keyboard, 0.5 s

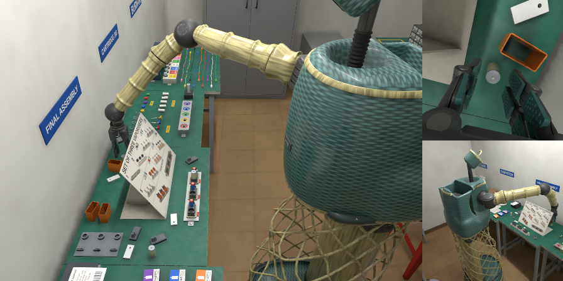R -431 1031 1274, 0 100 0, -100 0 1, 44. Base. Camera 1104, 0 60 80, 100 0 0

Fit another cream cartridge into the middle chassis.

> a1 f22 s1
